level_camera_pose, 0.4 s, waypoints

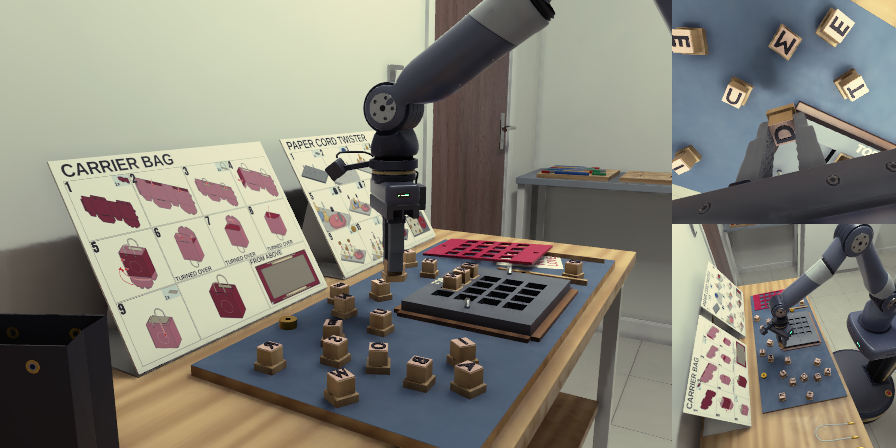R 82 233 846, 0 100 -1, -15 1 99, 22. Base. Camera 337, 0 20 98, 100 1 0
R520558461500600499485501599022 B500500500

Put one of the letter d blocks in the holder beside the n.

R538562471501600499423501564000
